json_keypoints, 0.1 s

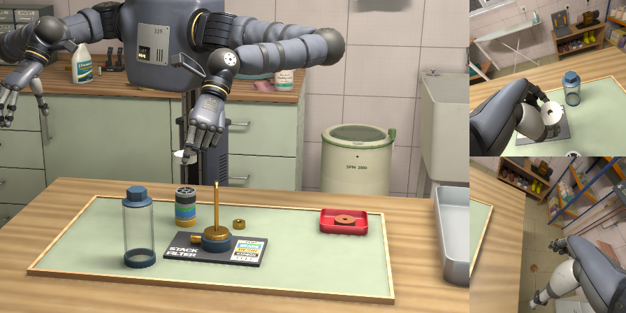R 593 7 241, 0 0 -100, 100 0 0, 96, tips 15 -12 123, 21 106 124, 4 106 125, -13 107 122, -28 104 102. L 521 452 215, 24 -27 -93, -79 -61 -2, 29, tips 15 -15 125, 15 -76 126, 6 -43 73, -10 -40 64, -21 -39 58. Base. Camera 1605 1353 693, -77 -55 -33, -58 81 0
{"right": {"points": [593.3, 7.4, 361.4, 535.2, 7.4, 241.5, 651.2, 7.3, 241.4], "thumb": [15.0, -12.0, 123.1], "index": [21.1, 105.6, 124.2], "middle": [4.0, 106.3, 125.3], "ring": [-12.5, 106.7, 121.6], "little": [-28.2, 104.4, 102.2]}, "left": {"points": [492.8, 484.8, 327.1, 501.8, 436.9, 214.7, 540.7, 466.9, 215.8], "thumb": [14.9, -15.2, 124.7], "index": [14.6, -75.5, 125.8], "middle": [6.5, -43.1, 72.6], "ring": [-10.1, -40.0, 64.3], "little": [-21.5, -39.1, 58.2]}, "base": [0.0, 0.0, 0.000]}

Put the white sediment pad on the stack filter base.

{"right": {"points": [593.5, 7.5, 361.3, 535.5, 7.5, 241.4, 651.5, 7.4, 241.3]}, "left": {"points": [494.2, 524.9, 332.2, 507.3, 479.6, 219.4, 541.7, 510.6, 220.5], "thumb": [14.9, -17.1, 124.6], "index": [14.7, -73.5, 125.7], "middle": [6.7, -43.1, 73.2], "ring": [-10.3, -40.1, 64.0], "little": [-21.2, -39.1, 58.2]}, "base": [0.1, 0.0, 0.000]}
